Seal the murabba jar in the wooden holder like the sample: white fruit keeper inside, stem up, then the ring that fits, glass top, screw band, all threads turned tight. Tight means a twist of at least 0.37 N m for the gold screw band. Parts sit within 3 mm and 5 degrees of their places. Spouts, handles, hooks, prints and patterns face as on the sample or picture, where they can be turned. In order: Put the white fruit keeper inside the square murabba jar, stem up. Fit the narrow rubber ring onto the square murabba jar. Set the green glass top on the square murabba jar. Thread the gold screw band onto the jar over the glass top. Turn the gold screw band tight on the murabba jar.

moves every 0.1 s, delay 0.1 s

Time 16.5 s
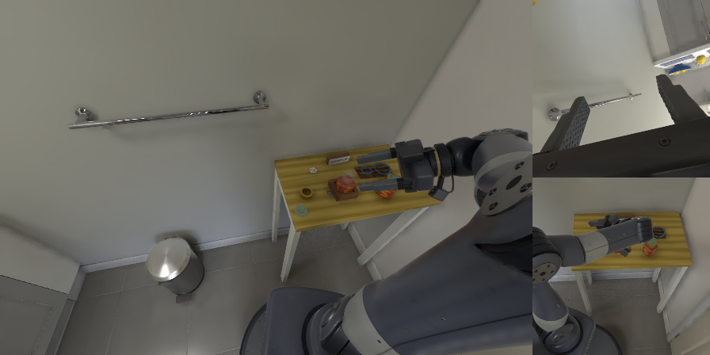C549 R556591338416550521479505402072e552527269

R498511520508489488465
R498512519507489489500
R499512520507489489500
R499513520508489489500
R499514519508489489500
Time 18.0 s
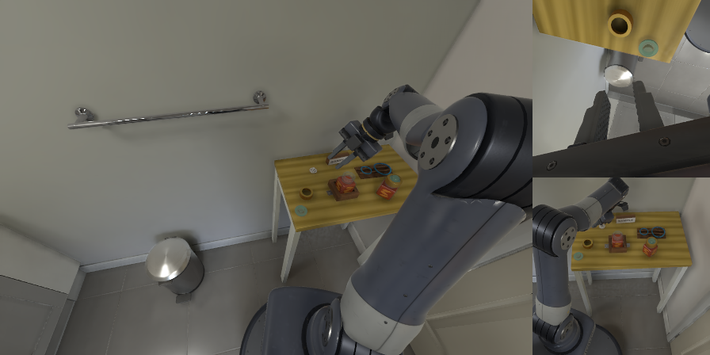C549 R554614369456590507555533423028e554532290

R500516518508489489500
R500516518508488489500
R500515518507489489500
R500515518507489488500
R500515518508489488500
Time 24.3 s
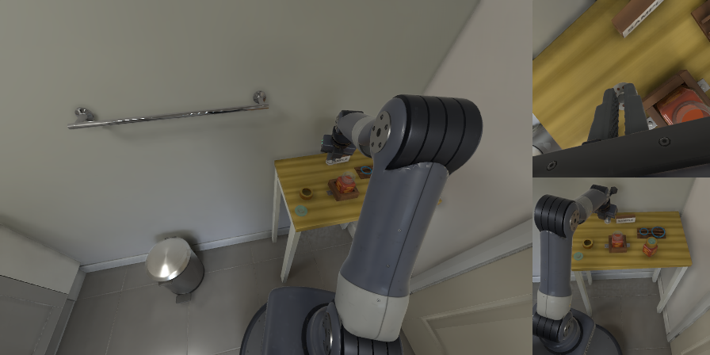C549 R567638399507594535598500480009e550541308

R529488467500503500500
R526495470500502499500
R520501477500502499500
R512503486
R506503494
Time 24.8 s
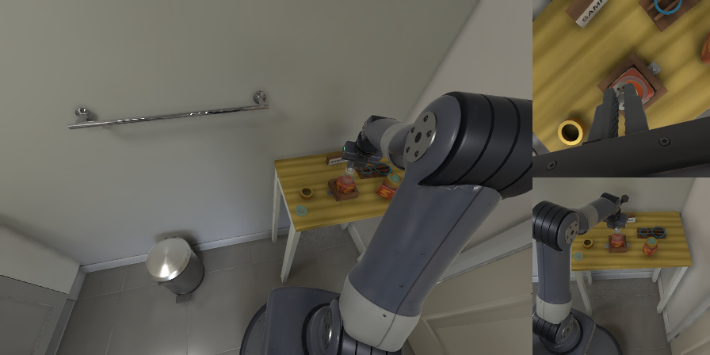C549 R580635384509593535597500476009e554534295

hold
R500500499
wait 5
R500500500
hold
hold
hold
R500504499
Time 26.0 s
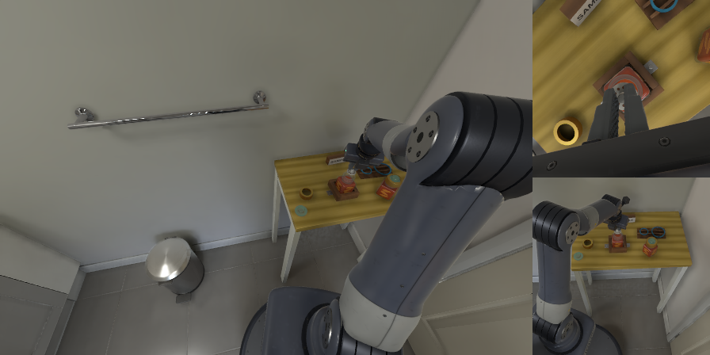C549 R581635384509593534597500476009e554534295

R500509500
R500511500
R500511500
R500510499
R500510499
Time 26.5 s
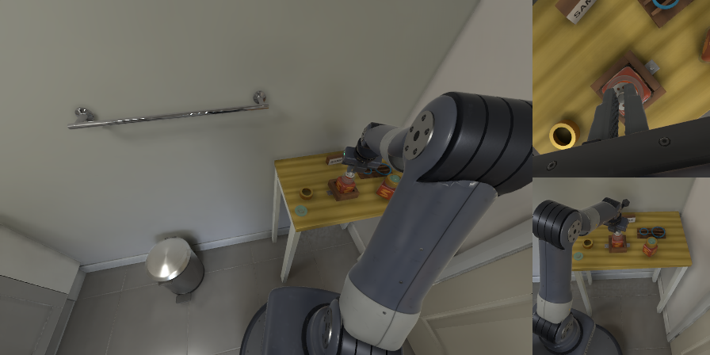C549 R581640384509593534597500476009e555535297

R500509499
R500507499
hold
hold
R500500499
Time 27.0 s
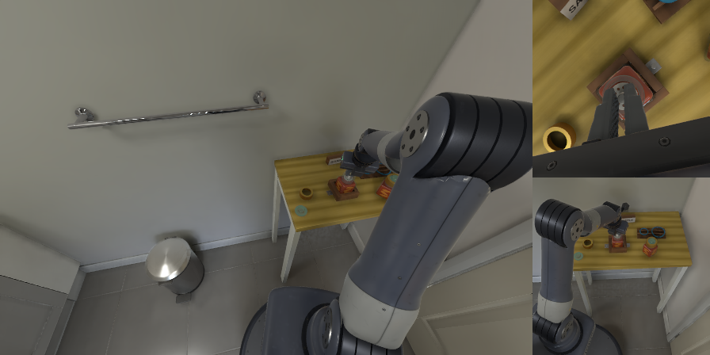C549 R581644384509593534597500476009e555537300

hold
R501500500500500500503
hold
R500499499
hold
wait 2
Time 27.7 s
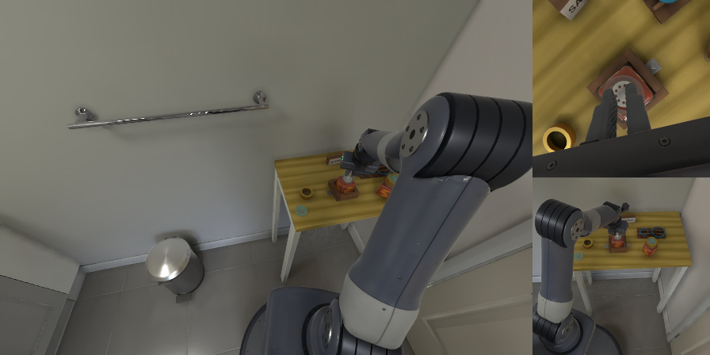C549 R581644384509594534597500476012e555537300

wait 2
R501492500499499500500
R504485502497498501500
R515485510494495501500
R528490520492491500495
R535503526490489500500
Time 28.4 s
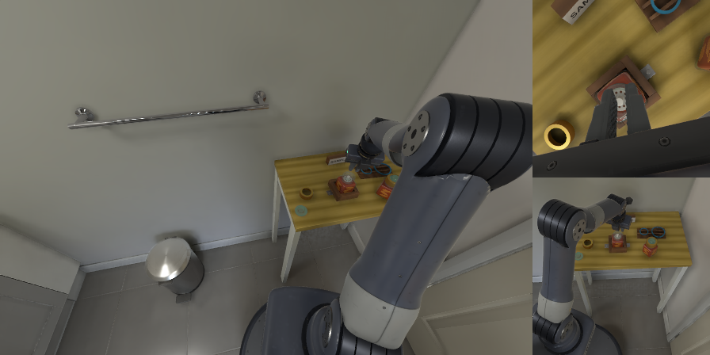C549 R585639387506596529598499482012e557537301

R537516527489489501500
R537525527489489501500
R537529526490489500500
R534529524491490500500
R530527522491490500500
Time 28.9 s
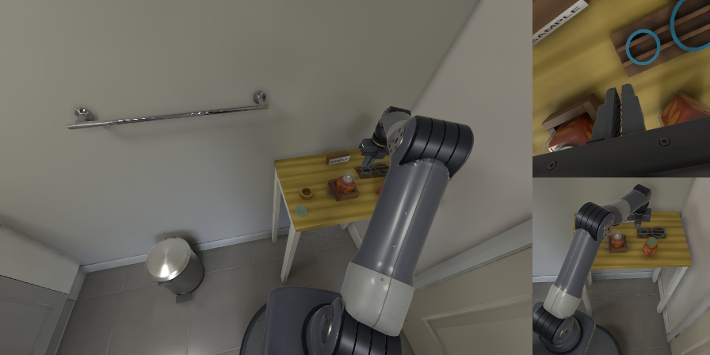C549 R605651402501600509600499503005e571558322

R522521516493493500500
R513513509496496500500
R506504503
hold
R500498500
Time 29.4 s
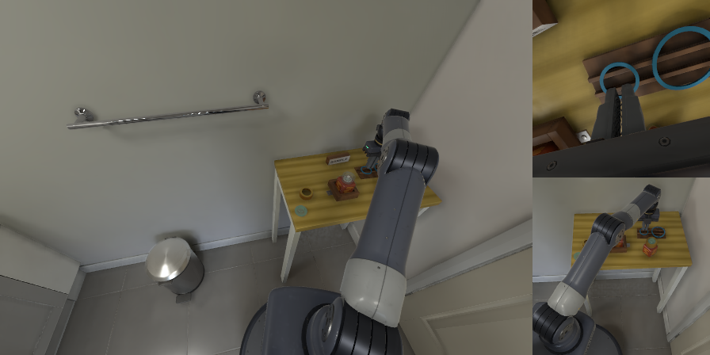C549 R613659407500600499599501513005e578580333

hold
R499500500
R499505500
R499510501
R499513501
R499512501
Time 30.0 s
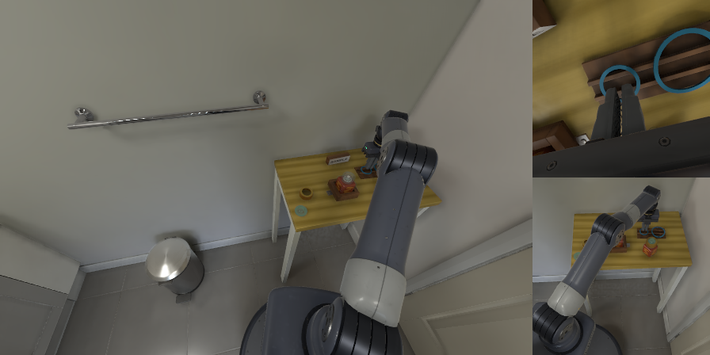C549 R613662408500600500599500512005e578581334

R499509500
R500506500
R500503499
R500501499
hold
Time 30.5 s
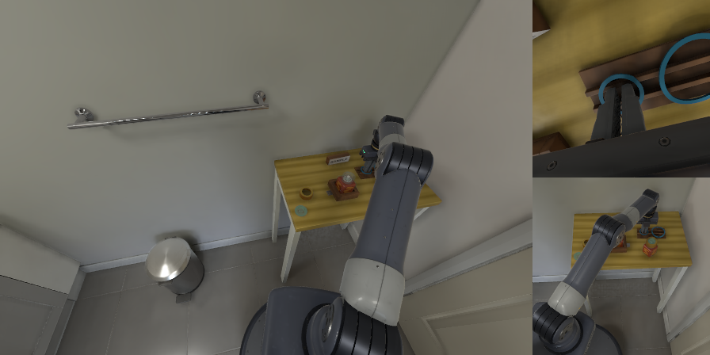C549 R613666409500600500599500512005e579583335

hold
R500500499
R500500499500499500515
hold
hold
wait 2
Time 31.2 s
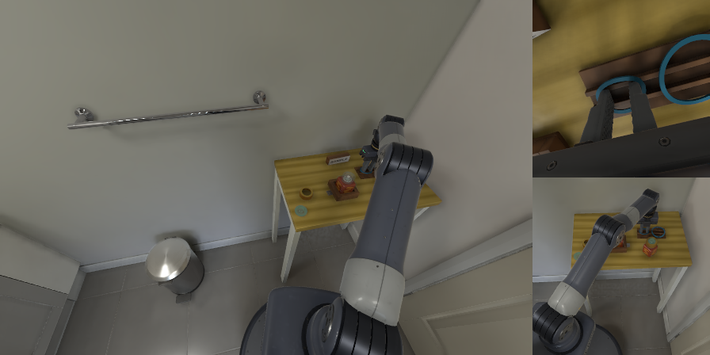C549 R613666409500600500599500513020e579583335

R500498499
R500496499
R500493499
R500491499
R500493499
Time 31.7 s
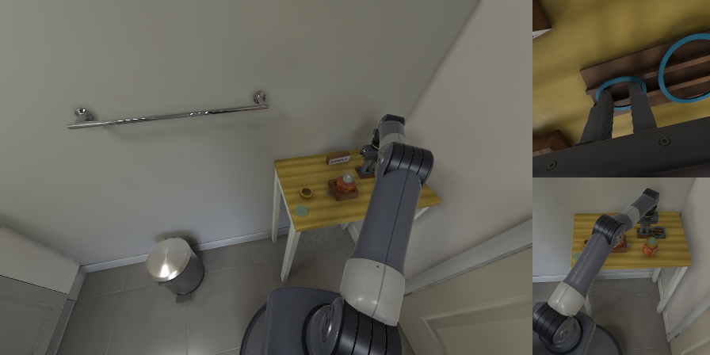C549 R613665409500600500599500513020e578582335

hold
hold
hold
R499493499
R498486498
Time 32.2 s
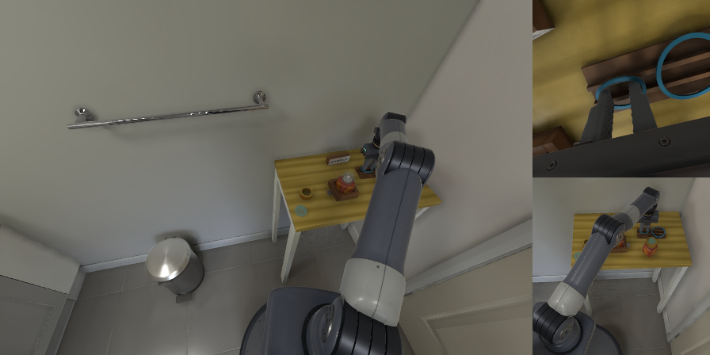C549 R613663409500600500599500513020e578582334

R494475494
R489467490
R481464485
R475467479
R471471475
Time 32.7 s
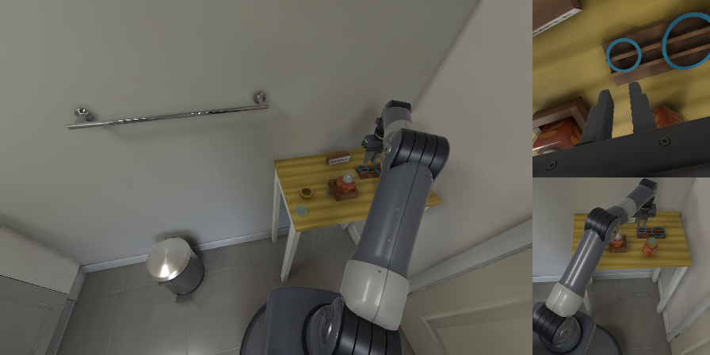C549 R607648404500600500599500513020e574570329

R468476473
R465482472
R464486471
R465493471
R469499474
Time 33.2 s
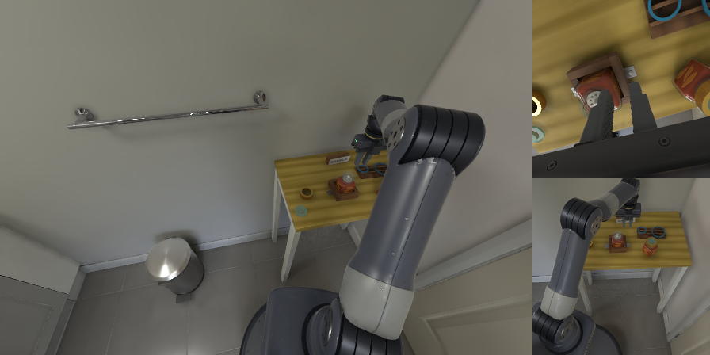C549 R589638389500600500599500513020e563549316

R479502482
R487503489
R495502494
hold
R500500499
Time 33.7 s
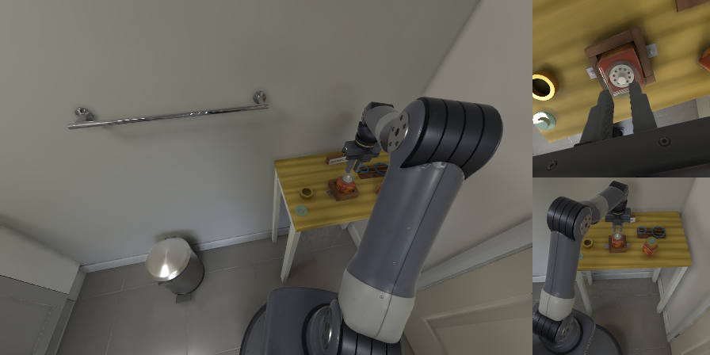C549 R580639382500600500599500513020e558543309

hold
R500499500500501500489
R502499501500503500500
R505500503500505500500
R509500507500510500500
R512499510500514499500
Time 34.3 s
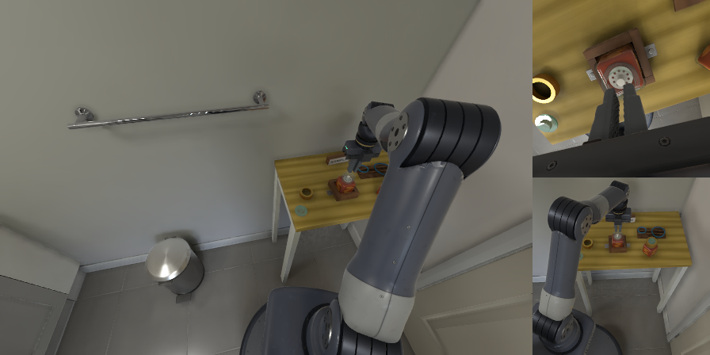C549 R581639383500600500600500509008e558543310

R514499512500517499500
R514500513500518499500
R515501513499518499500
R514502513499517499500
R514502513500518499500
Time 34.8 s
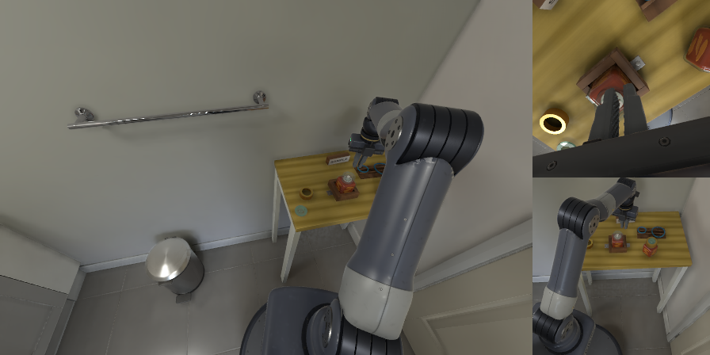C549 R588639390501600498598498478008e562549316

R514503512500518500500
R514504512500517500500
R514506512500518499500
R513507511500518499500
R513508511500518499500
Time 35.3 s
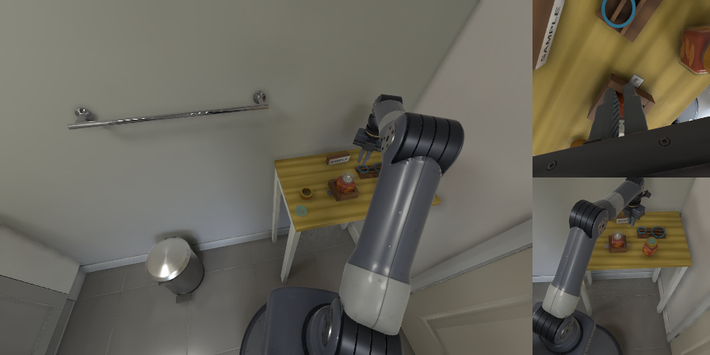C549 R596642397502600497585497447008e567557323

R512509511500517499500
R512510510500518499500
R512512510500518499500
R511512509500518500500
R509513509500517500500
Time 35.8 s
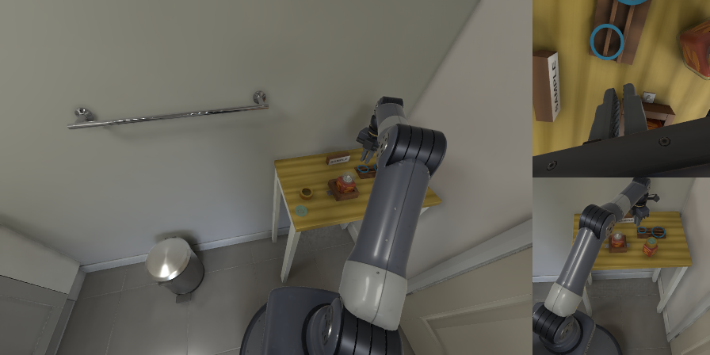C549 R603648404502600495561495421008e571568330

R509514508499518499500
R509515508499518499500
R509515507500517499500
R508515506500517499500
R506513506500516499500
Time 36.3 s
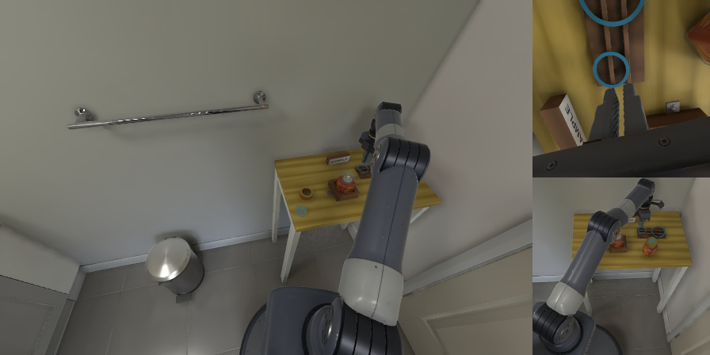C549 R608656408501600494532493405008e575580335

R504510504500511500500
R503506502500507500500
hold
R500500499
hold
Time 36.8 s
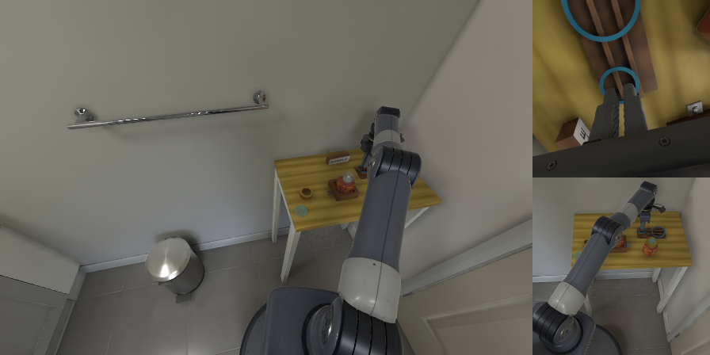C549 R610661411501600493513493401008e577588338

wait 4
R499499499
hold
hold
hold
R500504499
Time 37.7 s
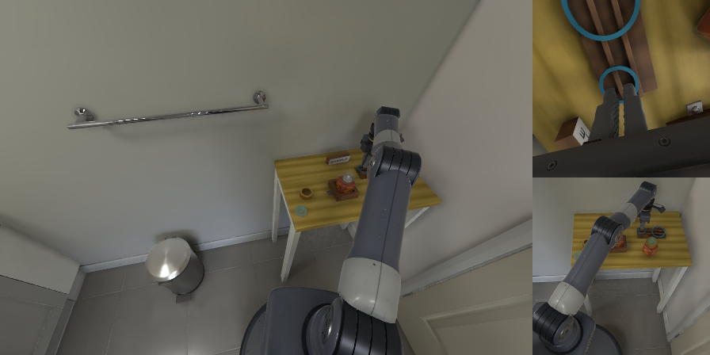C549 R610661411501600493514493401008e576588338

R500508500
R500509500
R500509499
R500507499
R500505499
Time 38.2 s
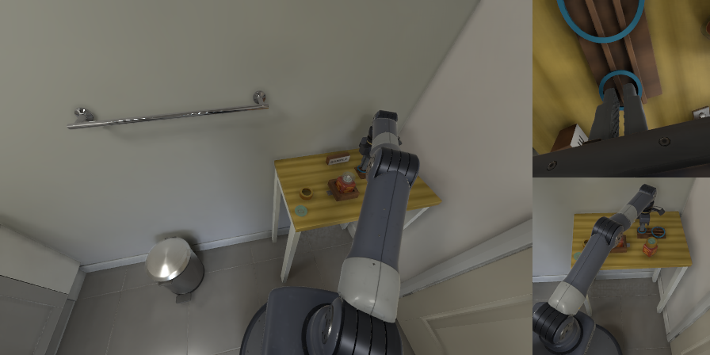C549 R610665411501600493514493401008e577589338

R500503499
hold
hold
hold
R500498499500500500512
hold
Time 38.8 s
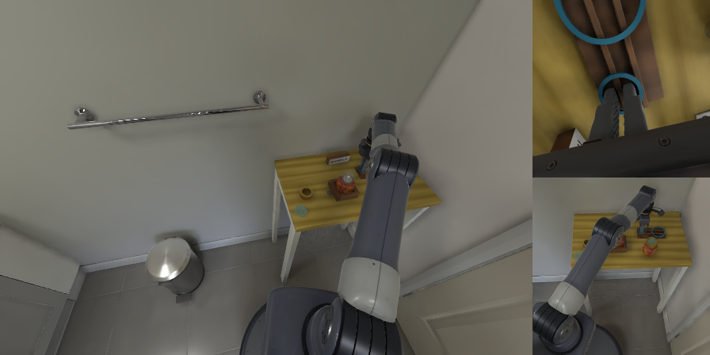C549 R610667411501600493514493401008e577590338

hold
hold
hold
R499498500
R499495500
R500491500
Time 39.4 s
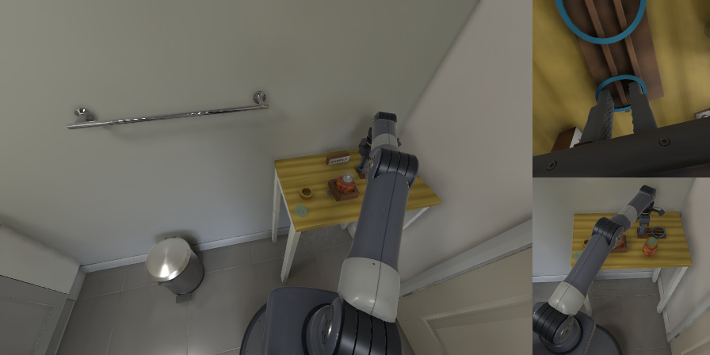C549 R610666411501600493514493401020e577590338

R500490499
R500494499
hold
hold
hold
R500494499501499500500
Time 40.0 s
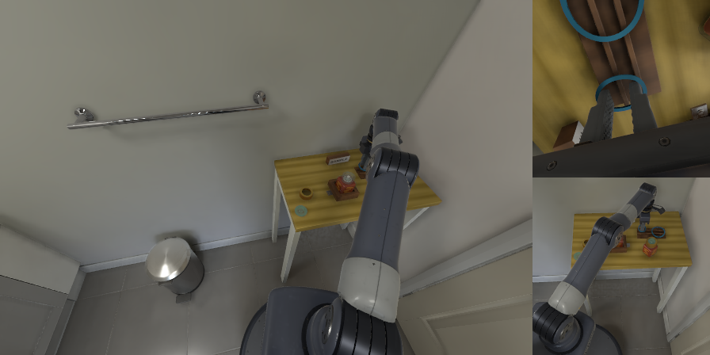C549 R610663411501600493514493401020e577589338

R499486498501498500500
R495475494501496500500
R490468489501493500500
R483464483502491500500
R477466477502490501500
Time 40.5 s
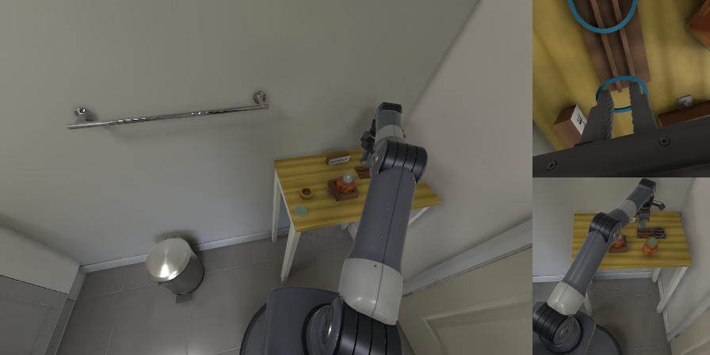C549 R608654409501600494520494402020e575579335

R473470473501489501500
R471477471501490501500
R469482469501490501500
R469487467501490500500
R469494469501490500500
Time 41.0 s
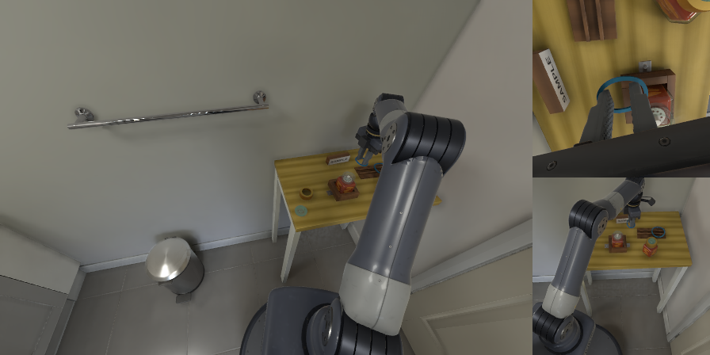C549 R593640395501600498538498408020e565554320

R472500472501492501500
R480503480501494501500
R488503487
R495502494500499501500
hold
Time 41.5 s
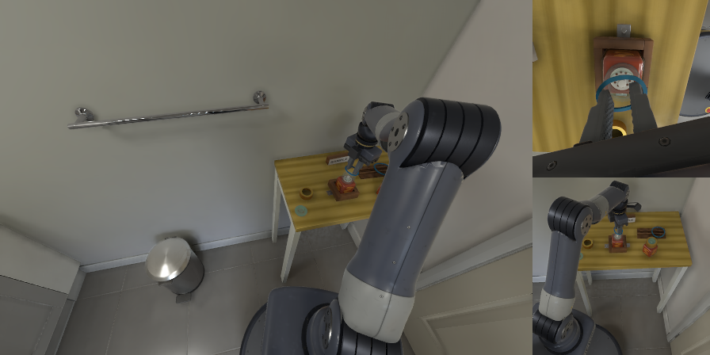C549 R581639383501600500550500414020e558543309

hold
hold
R500504499
R500508499
R500509500
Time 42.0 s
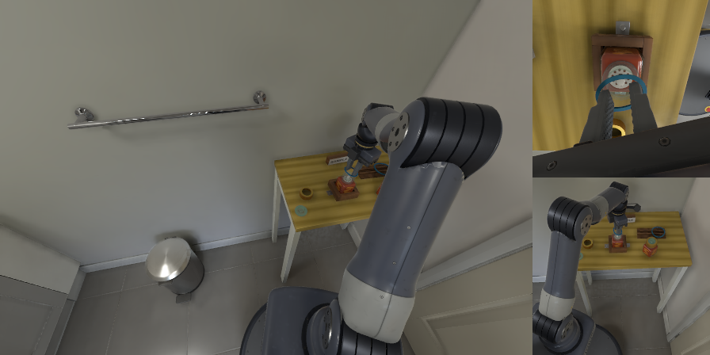C549 R580640382500600500551500414020e558543309

R501509500
R501508499
R500506499
hold
hold
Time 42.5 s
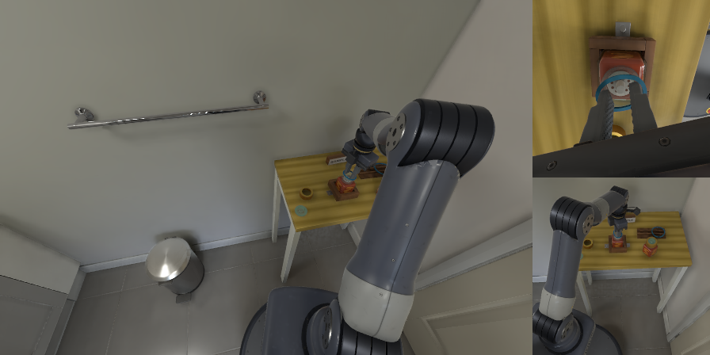C549 R580645382500600500551500414020e559544311

hold
R501499499500500500490
R501499499500500500490
R500500499500500500491
hold
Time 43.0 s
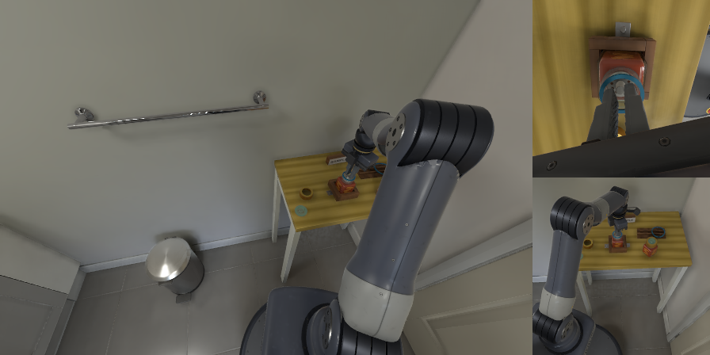C549 R580645382500600500551500414009e559544311

hold
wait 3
R500494499501498499500
R499487499501497499500
R493480496502493499500
R487477492503488498534
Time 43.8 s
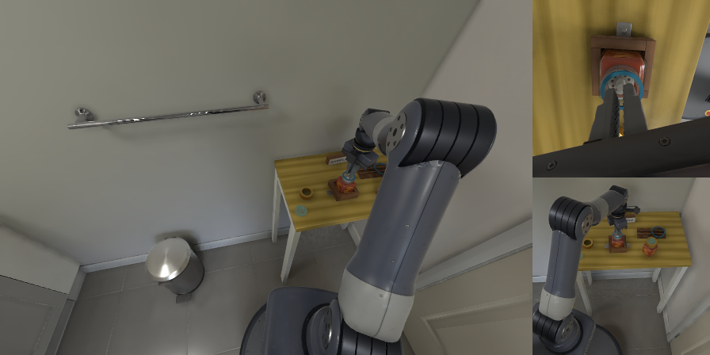C549 R580643382501600501553500415008e558543310

R479481487504485497500
R473487485505484497500
R469494483505484498500
R468501483504484498500
R469507484504484497500
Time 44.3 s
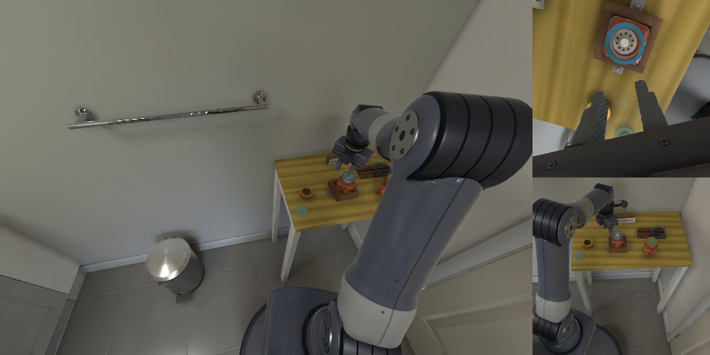C549 R568634376504599509574503432037e551535298

R470511484504484497500
R471514484505484498500
R472517485505484498500
R473519486504484498500
R474521486504484498500
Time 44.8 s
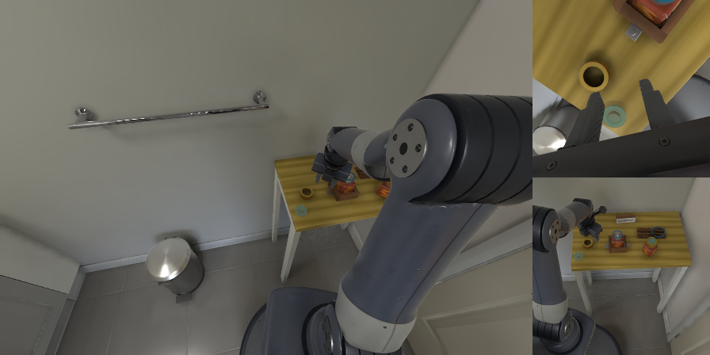C549 R551641368505598519591504458042e545531289

R474523486505484498500
R476523488505484498500
R478523489504485497500
R481520490503487498500
R485515492503490499500
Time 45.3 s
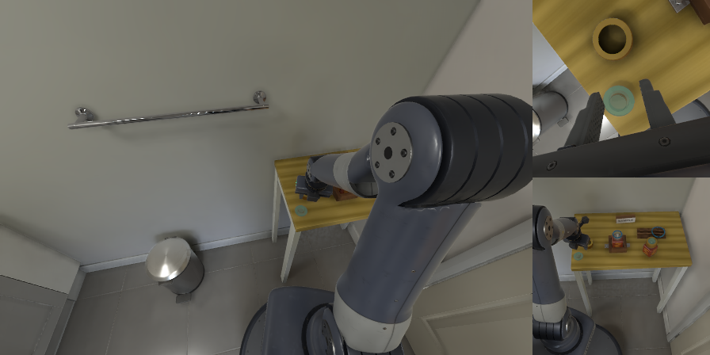C549 R538653361503596528599501487042e540532291

R491510495502494499500
R497504498501497500500
R499501499
hold
hold
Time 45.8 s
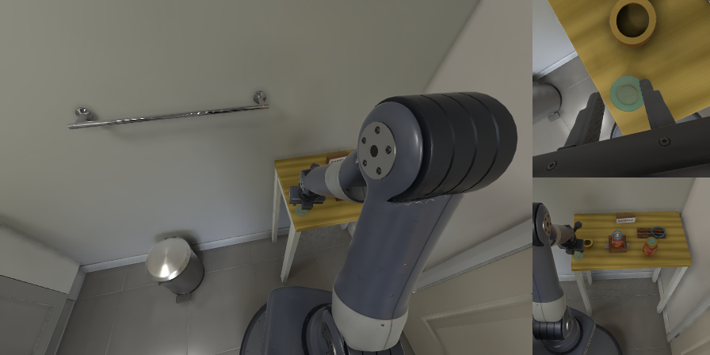C549 R533658359501595531600500498042e539532293

hold
hold
R501500500
R502500500
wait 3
R501504499
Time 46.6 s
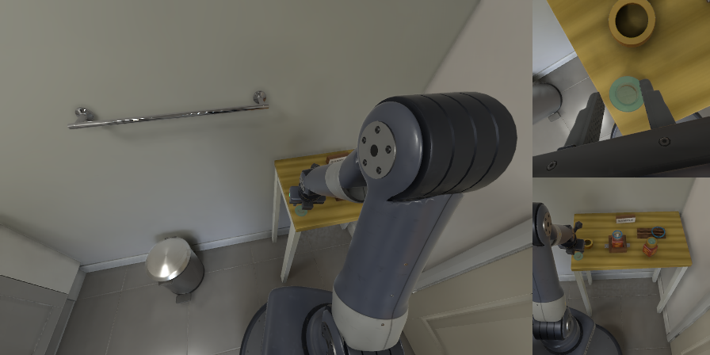C549 R533659359501595531600500498042e539532293

R502508498
R502512498
R502513498
R502511499
R501507500
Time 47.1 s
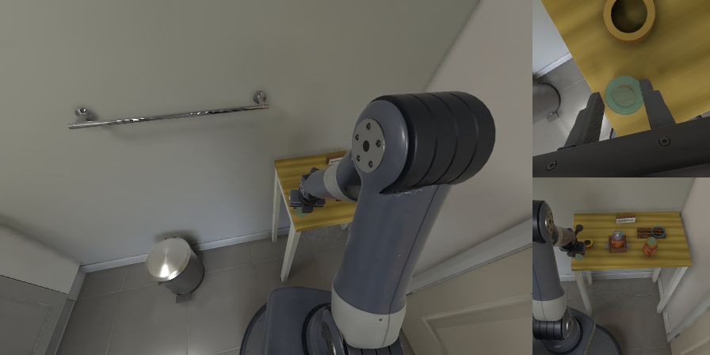C549 R534663358501595531600500498042e538534297

R501504500
hold
hold
R500499499
R500499499500500500480
hold
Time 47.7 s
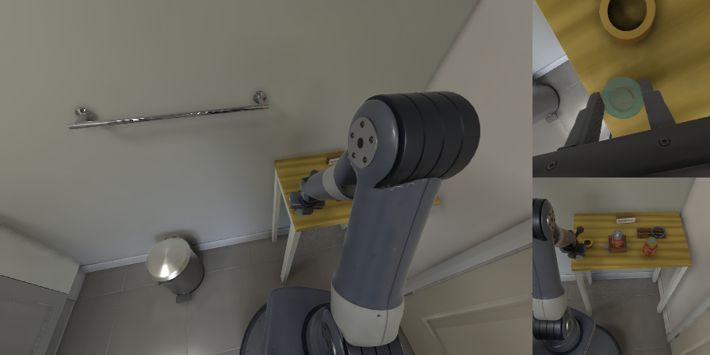C549 R534666358501595531600500498042e538535299

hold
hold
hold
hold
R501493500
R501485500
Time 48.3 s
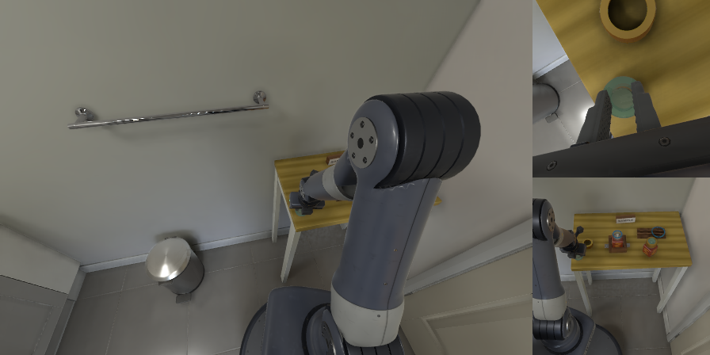C549 R534665358501595531600500498025e538535299

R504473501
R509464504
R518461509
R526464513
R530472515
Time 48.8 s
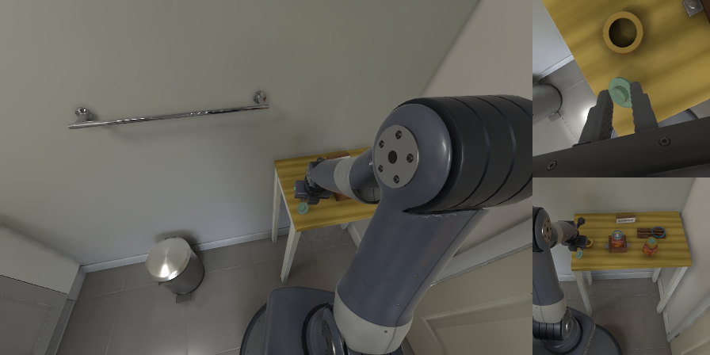C549 R538650361500595531600500498022e541530287

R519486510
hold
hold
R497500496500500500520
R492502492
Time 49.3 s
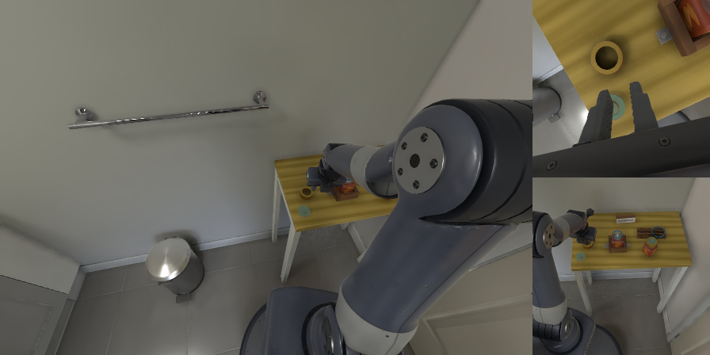C549 R546643365500595531600500498022e544529284

R486510488
R482520485
R484527486
R488530489
R492524493
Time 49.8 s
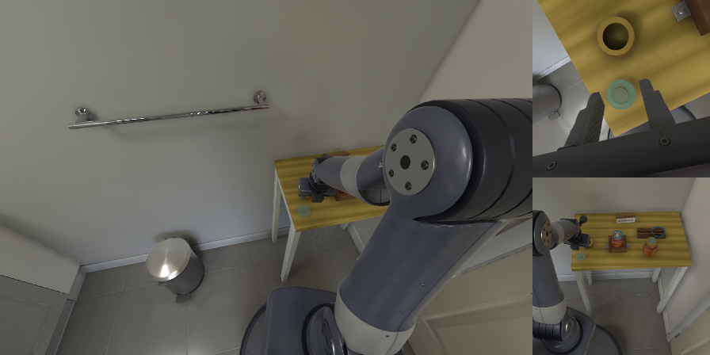C549 R539651359501595531600500498042e541530286

R496514496
R499506498
hold
hold
R501504500
